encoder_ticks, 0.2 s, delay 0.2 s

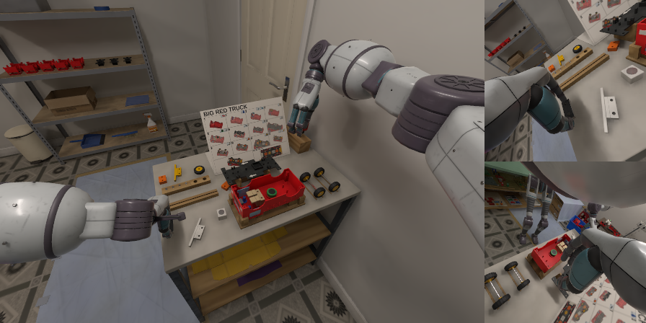R joints 113 20 -93 35 124 -110 -120, 851 -209 270, 0 0 -100, -76 65 0, 41, tips 21 27 153, 34 88 154, 9 89 154. L joints 106 65 -117 133 25 -74 105, 555 267 58, 2 -1 -100, -95 -32 -1, 28, tips 21 -22 153, 22 -87 155, 9 -55 79. Torso joints 488. Base. Camera 195 3 661, 76 2 -66, 2 -100 0
3329,2279,990,2446,3460,801,685,41,21,27,153,34,88,154,9,89,154,3251,2785,720,3556,2335,1209,3244,28,21,-22,153,22,-87,155,9,-55,79,488,0,0,2048

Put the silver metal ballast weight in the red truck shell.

3328,2280,990,2448,3460,802,686,41,22,27,153,34,88,154,9,89,154,3293,2656,780,3542,2453,1106,3277,13,22,-38,150,24,-70,151,9,-55,79,488,0,0,2048
